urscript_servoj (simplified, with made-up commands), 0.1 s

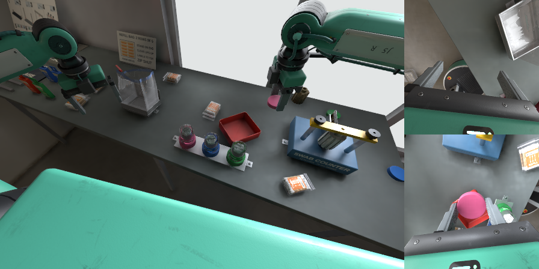R joints 105 32 -96 105 -81 95 -32, 550 -123 195, 3 -12 -99, -97 -24 0, 54. L joints 125 85 -119 121 96 -94 79, 433 452 157, 0 0 -100, 69 -72 0, 110. Torso joints 578. Base. Camera 125 18 539, 57 14 -81, 24 -97 0
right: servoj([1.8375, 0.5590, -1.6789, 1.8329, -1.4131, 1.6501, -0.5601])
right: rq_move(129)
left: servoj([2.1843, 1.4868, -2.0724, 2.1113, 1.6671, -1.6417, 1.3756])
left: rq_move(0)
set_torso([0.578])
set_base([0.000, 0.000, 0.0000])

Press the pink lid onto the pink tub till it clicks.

right: servoj([1.8235, 0.4452, -1.6744, 1.8352, -1.4123, 1.6446, -0.4446])
right: rq_move(143)
